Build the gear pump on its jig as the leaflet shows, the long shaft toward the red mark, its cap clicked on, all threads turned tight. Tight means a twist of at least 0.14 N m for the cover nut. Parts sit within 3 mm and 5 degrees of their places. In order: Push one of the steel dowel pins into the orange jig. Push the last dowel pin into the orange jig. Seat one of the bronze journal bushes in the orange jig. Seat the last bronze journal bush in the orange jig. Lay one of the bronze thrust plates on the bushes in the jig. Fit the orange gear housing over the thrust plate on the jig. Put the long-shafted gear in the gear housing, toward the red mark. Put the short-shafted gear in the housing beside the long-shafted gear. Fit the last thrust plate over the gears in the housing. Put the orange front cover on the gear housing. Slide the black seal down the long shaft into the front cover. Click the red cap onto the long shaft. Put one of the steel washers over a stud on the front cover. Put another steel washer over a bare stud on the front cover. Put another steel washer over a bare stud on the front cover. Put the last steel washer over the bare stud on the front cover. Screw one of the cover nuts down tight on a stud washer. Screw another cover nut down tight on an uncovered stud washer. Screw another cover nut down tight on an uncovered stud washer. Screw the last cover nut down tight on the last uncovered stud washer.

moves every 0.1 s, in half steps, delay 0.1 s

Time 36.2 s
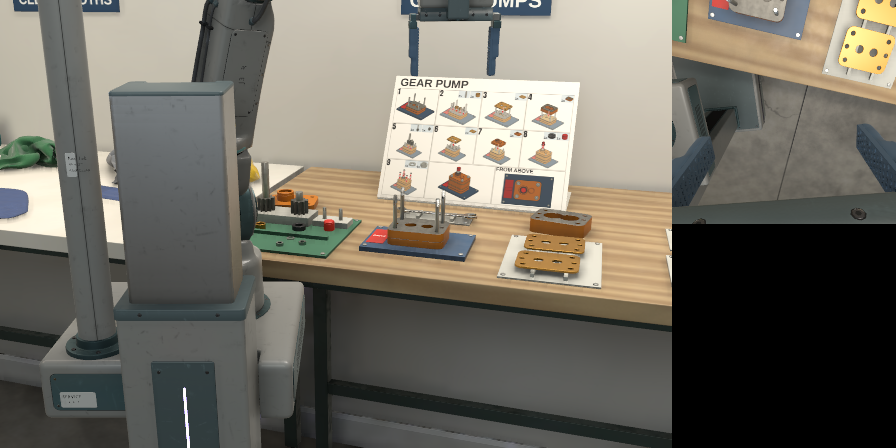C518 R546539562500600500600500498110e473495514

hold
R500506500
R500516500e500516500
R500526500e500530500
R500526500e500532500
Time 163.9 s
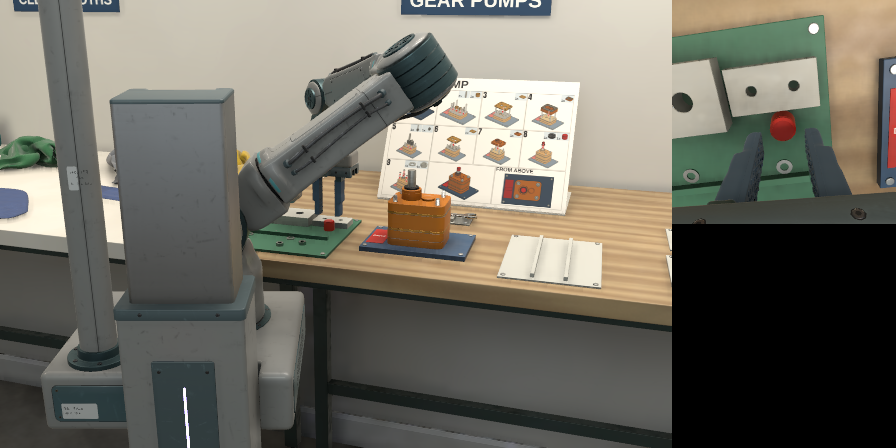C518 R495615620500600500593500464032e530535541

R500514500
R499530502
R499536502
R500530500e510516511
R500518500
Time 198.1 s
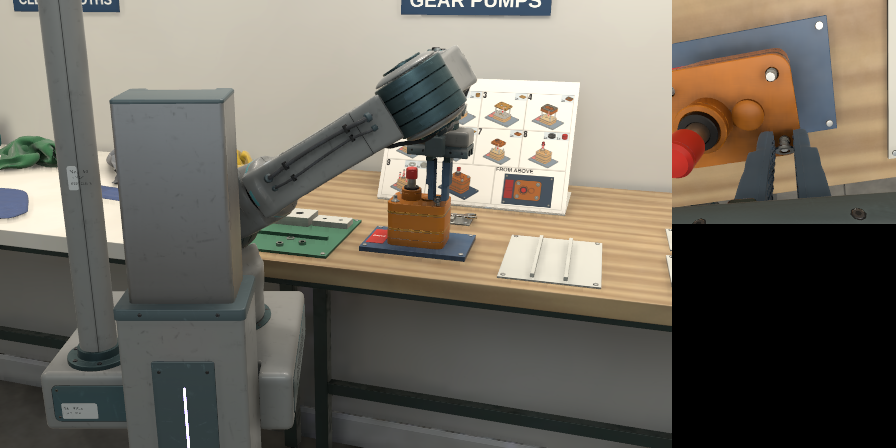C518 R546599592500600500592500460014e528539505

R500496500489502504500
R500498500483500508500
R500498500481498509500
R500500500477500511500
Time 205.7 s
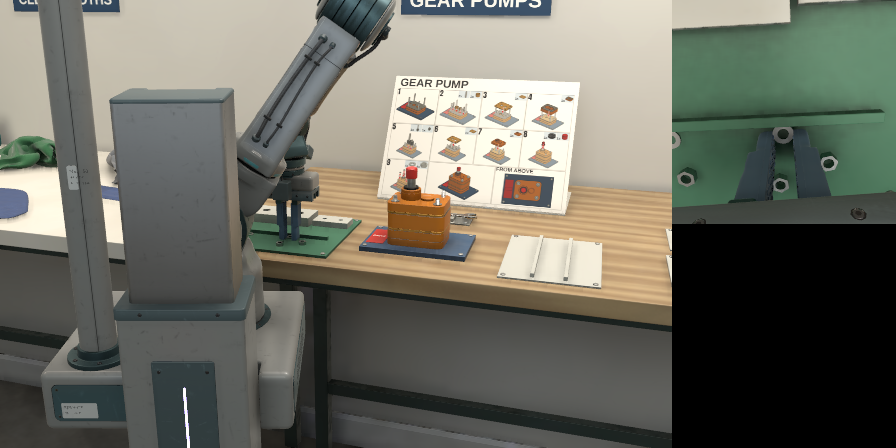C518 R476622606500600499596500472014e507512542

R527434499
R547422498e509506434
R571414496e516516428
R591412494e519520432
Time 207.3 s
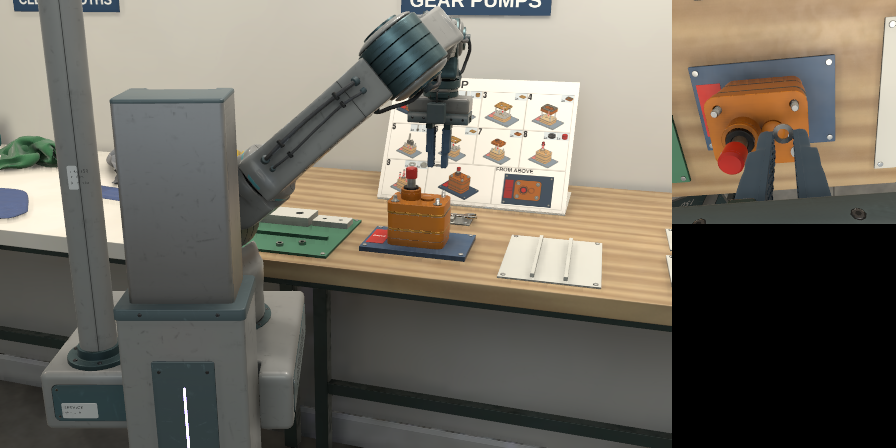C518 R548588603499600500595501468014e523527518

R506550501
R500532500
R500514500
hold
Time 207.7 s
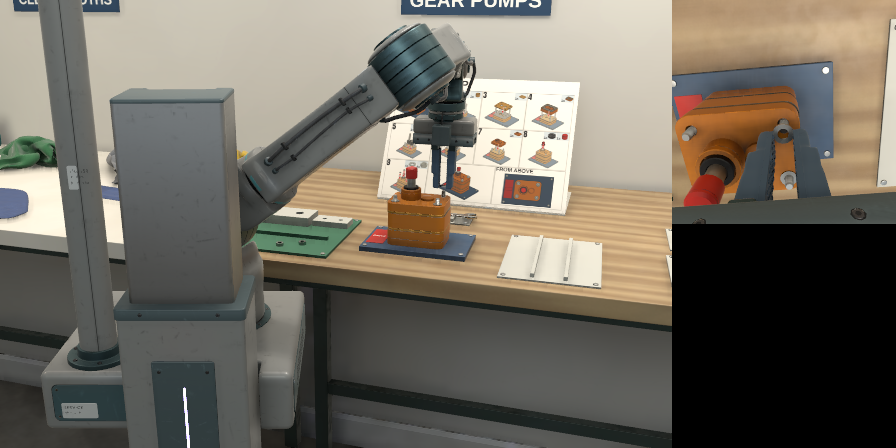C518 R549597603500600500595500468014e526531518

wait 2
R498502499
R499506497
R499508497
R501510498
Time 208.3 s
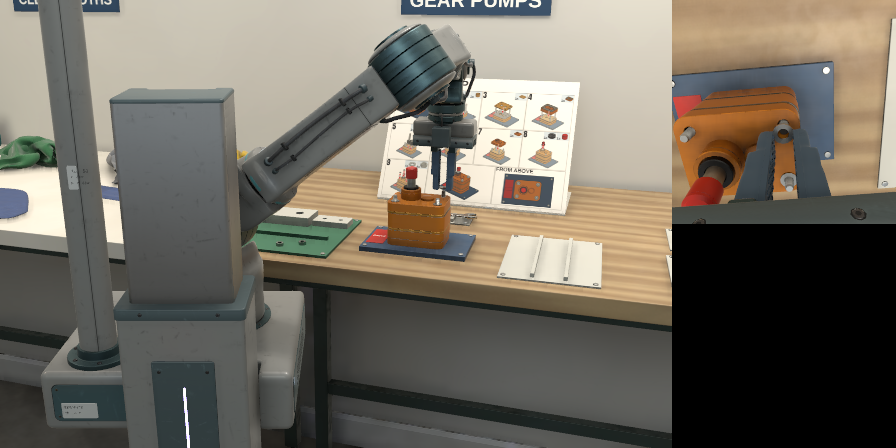C518 R549598603500600500595500468014e526531518

R500512500
R500512500
R500510500
R500510500
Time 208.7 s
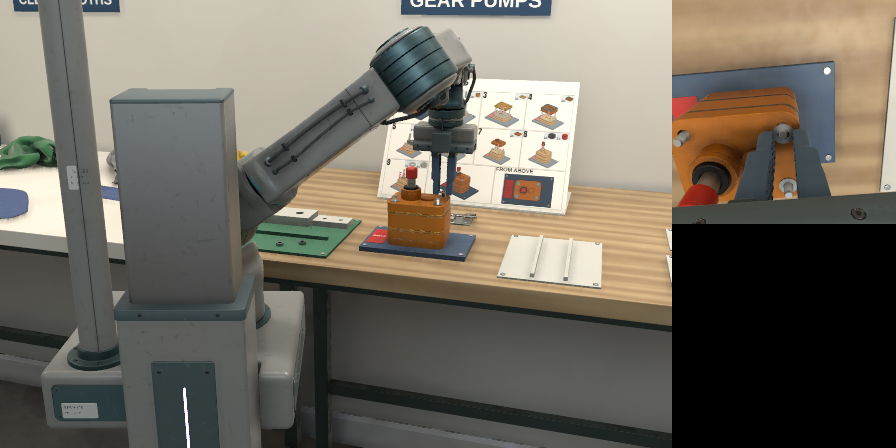C518 R549600603500600500595500468014e526532518

R499510502
hold
hold
hold
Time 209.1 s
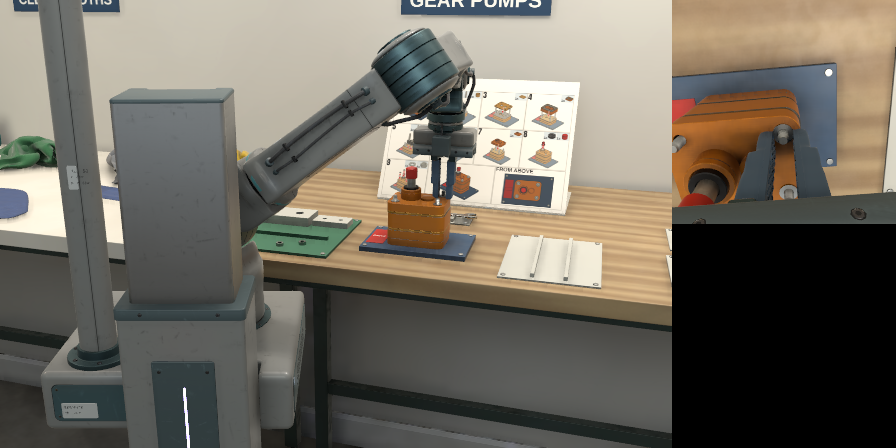C518 R549602603500600500595500468014e527532518

R499500497500500500510
R499500497500500500505
R500500500
hold
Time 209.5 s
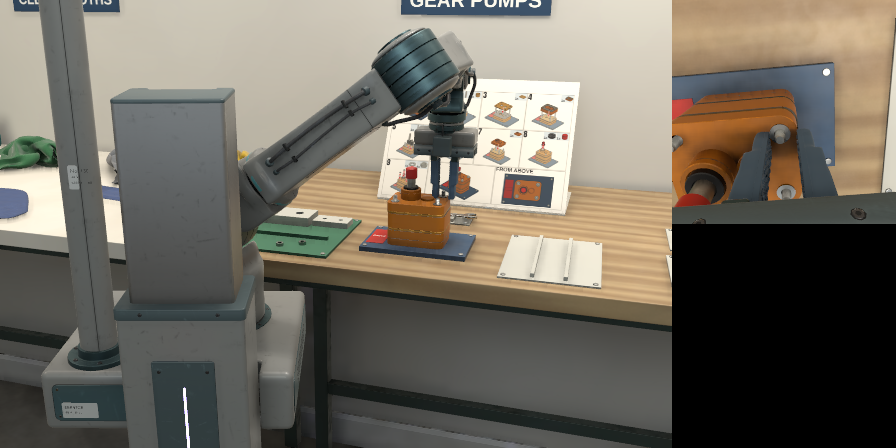C518 R550602602500600500595500468019e527532518

R497498501
R500490500
R500484500
R500482500
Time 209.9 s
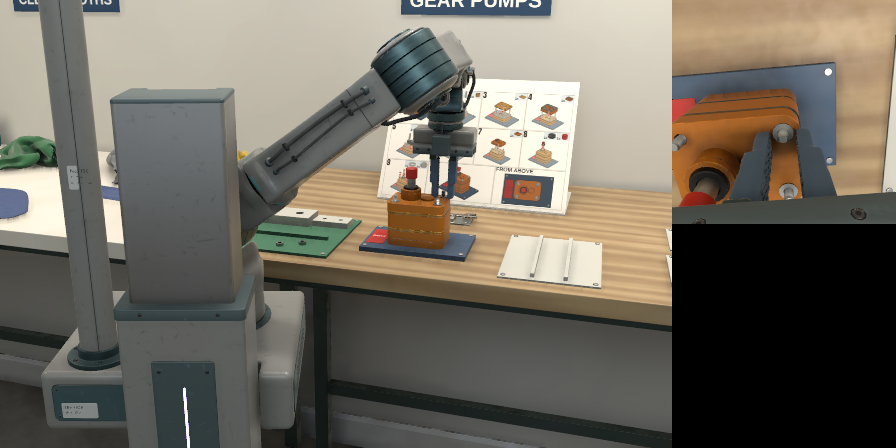C518 R549601603500600500595500468019e527532518

R500490500
hold
R498498499
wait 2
R500482500500500500506
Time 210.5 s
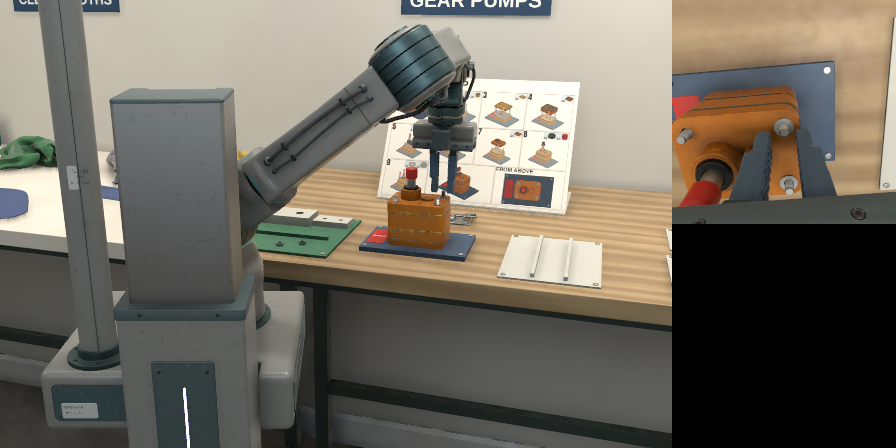C518 R549599603500600500595500468019e526531518

R500462500e494492499
R497444501e488486501
R490438502e484480501
R471442504e478474501
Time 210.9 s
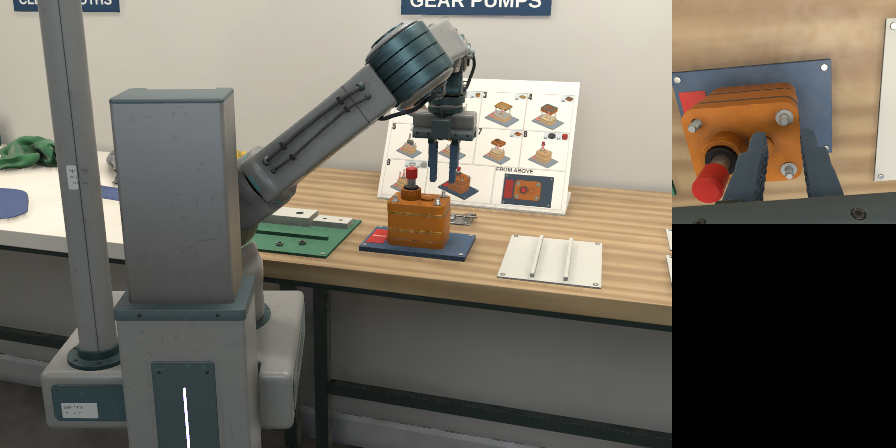C518 R549592603500600500595500468025e525529518

R451452506e474472499
R427470510e470472497
R408486512e468470498
R387502515e467470500
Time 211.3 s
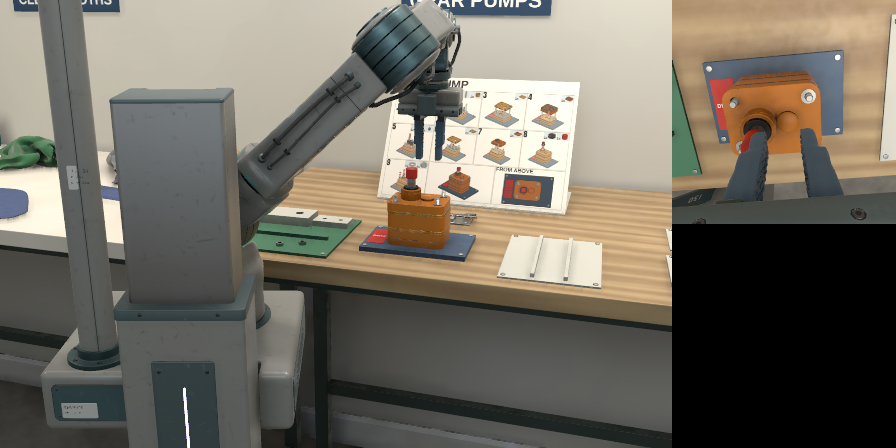C518 R540583604500600500595500468025e519524518

R377514517e470470503
R375526517e472472509
R375534517e474474517
R375540517e475476526
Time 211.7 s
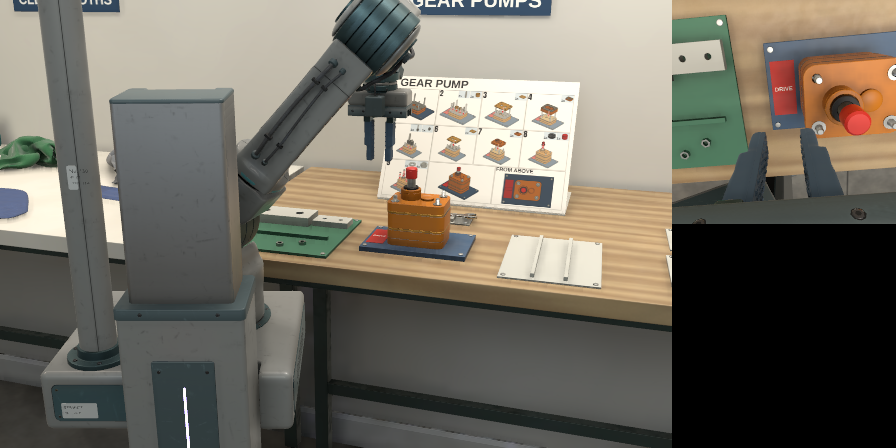C518 R517585606500600500595500468025e513518519

R378544516e476476533
R380548517e476476542
R382552516e474476552
R384556516e469474563
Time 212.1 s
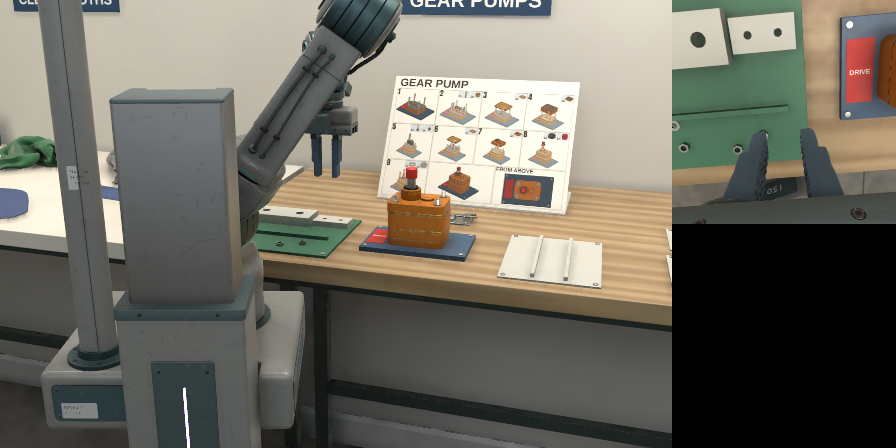C518 R492594609500600500595500468025e507512525

R387560515e462474571
R391564515e460478576
R401564513e458484580
R420560511e463490573
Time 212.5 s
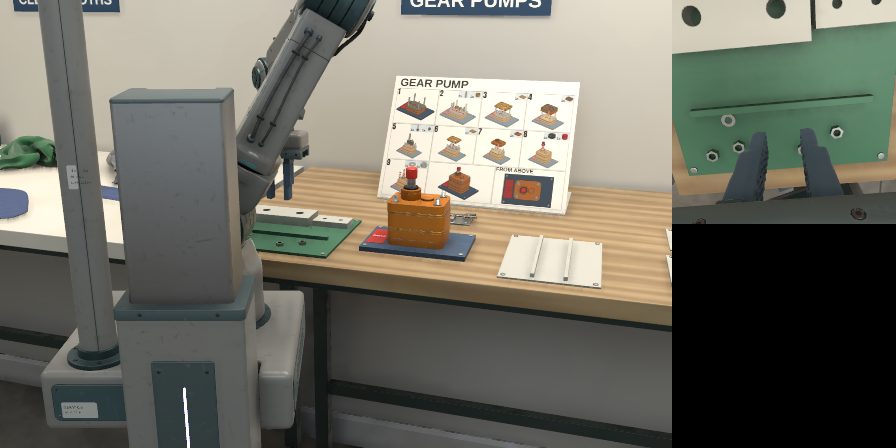C518 R469606611500600499595500468025e499507539

R441554508e472496564
R464544505e484502548
R483534503e494504532
R495518502e499502517
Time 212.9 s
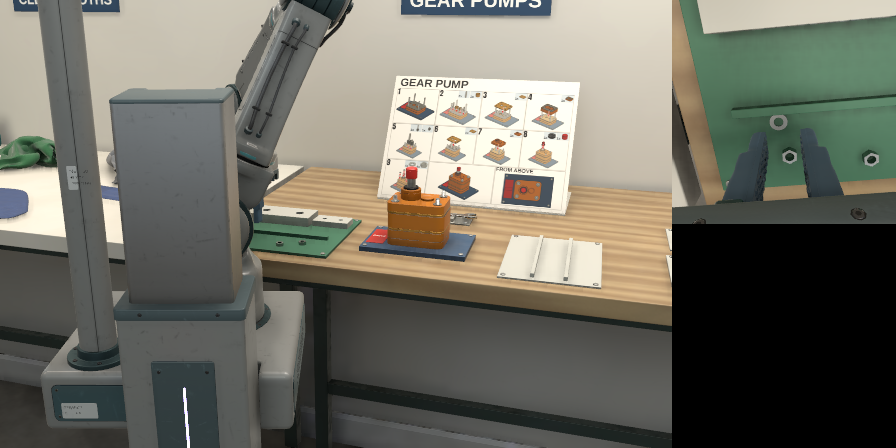C518 R456617612500600499595500468025e493506552

Re499500506
hold
R500500500
hold
R500502500
R500506500
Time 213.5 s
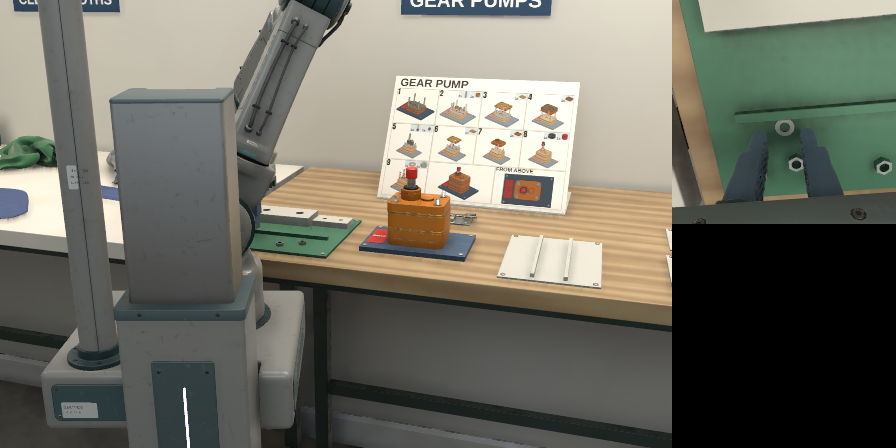C518 R455619613500600500595500468025e493506555

R501508498
R501510498
R501510498
R500510500
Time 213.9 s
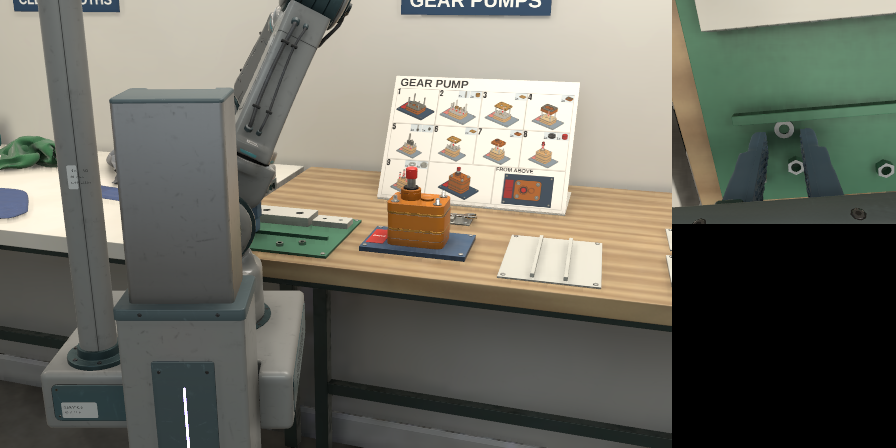C518 R455621612500600500595500468025e493506555

R500510500
R500510500
R502510501
R502506501
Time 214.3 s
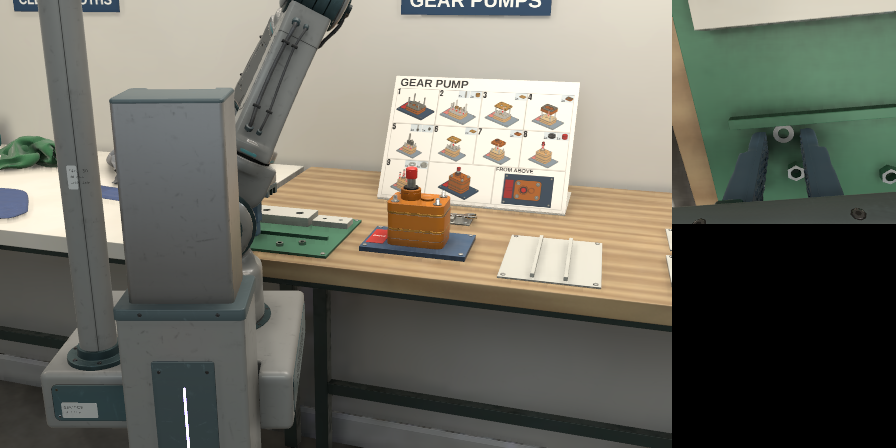C518 R455623612500600500595500468025e493507557

R500500500
hold
hold
hold
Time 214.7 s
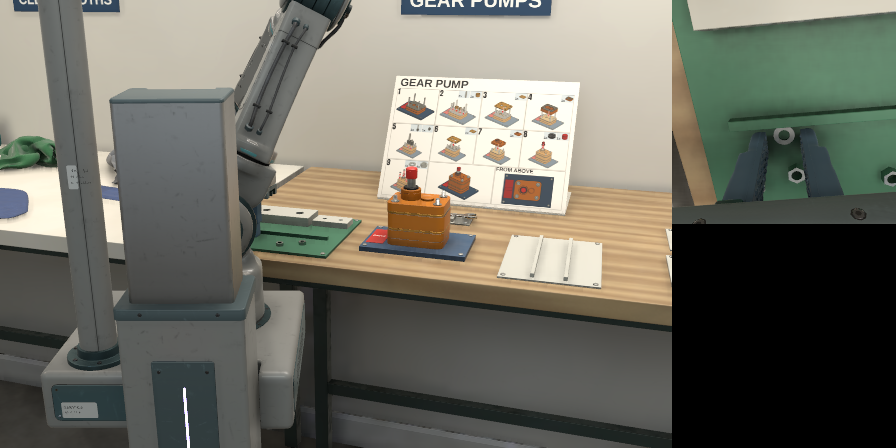C518 R455623612500600500595500468025e493507557

hold
hold
R500500500500500500475
hold
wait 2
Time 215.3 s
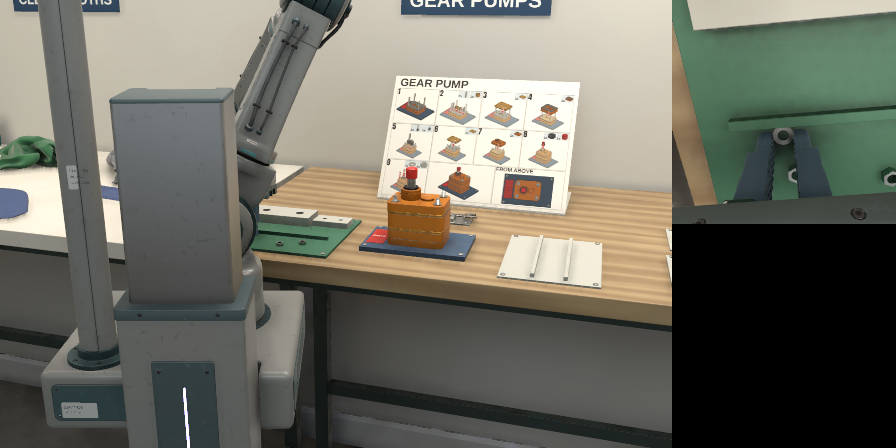C518 R455623612500600500595500468015e493507557

R502500501
R504488500500504500500
R512472499500508500500
R529456498500518500500
R552448498500532500500
R577446496500548500500
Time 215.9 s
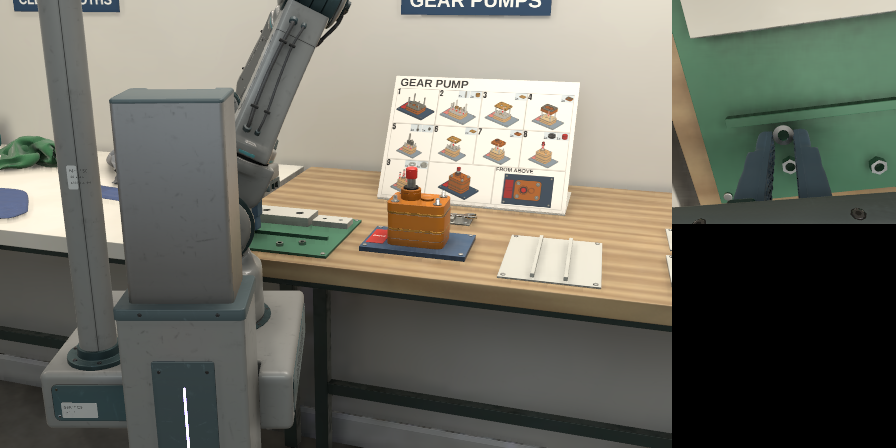C518 R458618612500600500593500463015e492505552

R597448497500562500500e487486434
R608452495500570500500e485488442
R613456495500572500500e483490457
R613462495499572497500e480492471
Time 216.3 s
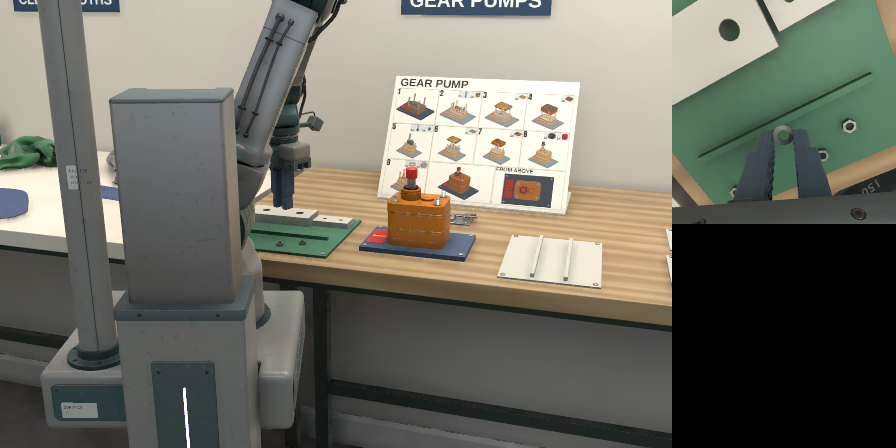C518 R476608612499600500571501429015e490502539

R614466496499572497500
R614470496500572500500
R615470494500574500500
R613476495500572500500
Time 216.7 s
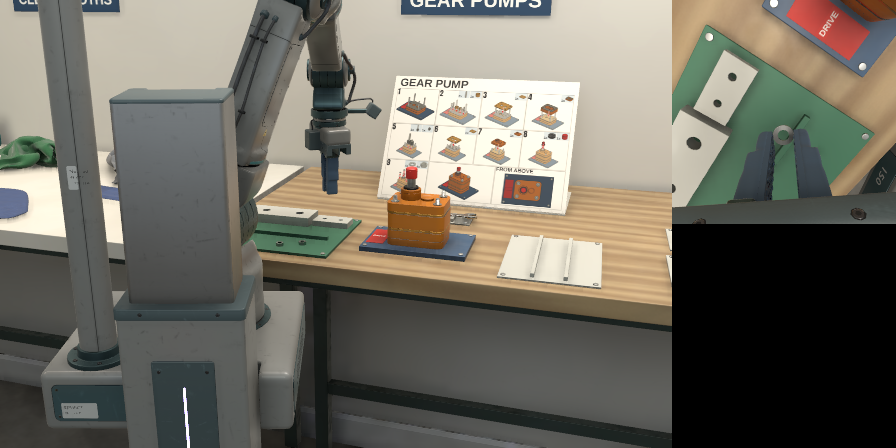C518 R499601612499600500527500404015e487501534

R607480497499568497500
R595488496499560497500
R581492496501550498500
R559500497500538500500
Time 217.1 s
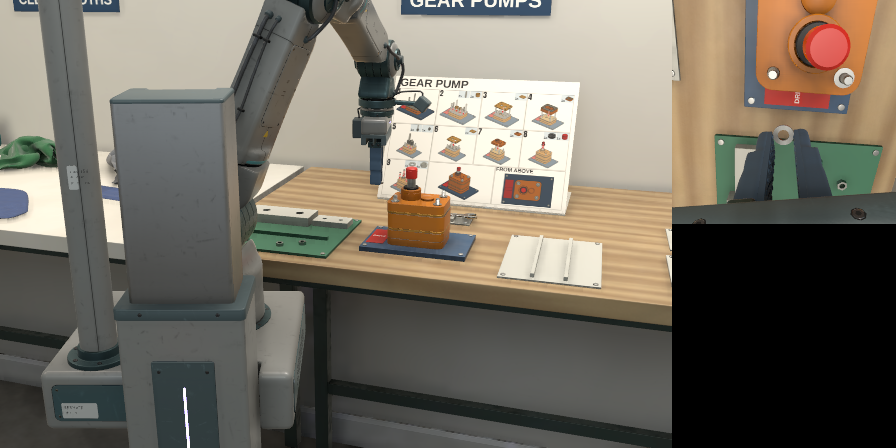C518 R520596611500600500480500402015e491503536

R538508498500526500500
R520508500
R506504501501504498500
hold
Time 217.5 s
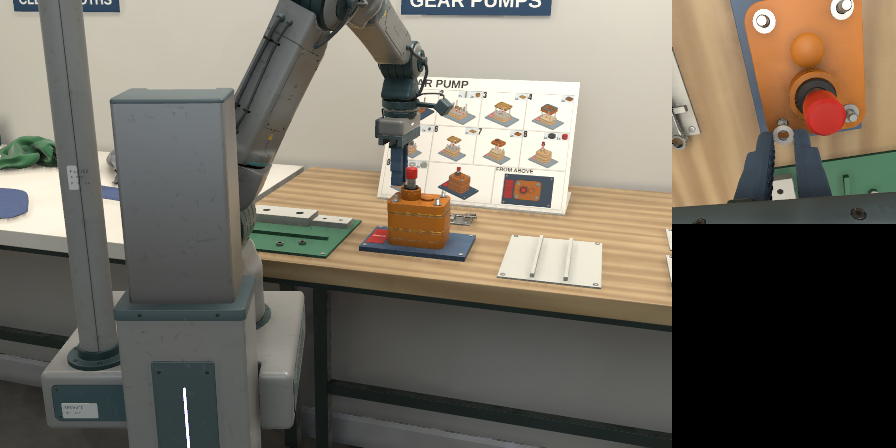C518 R529597611500600500460500408015e496505537

hold
hold
hold
R500504500
R500508500
